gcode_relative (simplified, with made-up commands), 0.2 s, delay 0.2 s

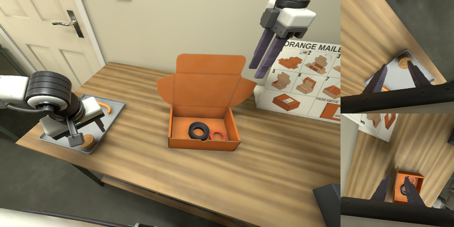R 585 -203 1052, 0 0 -100, -100 -10 0, 44. L 373 326 879, 22 23 -95, -74 67 -1, 64. Base. Head 9 49. Camera 147 12 1297, 65 10 -75, 15 -99 0

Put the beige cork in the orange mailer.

T2 G91 G1 X-1.5 Y7.8 Z-1.9 A0.1 B-0.1 C-0.4 S64.4
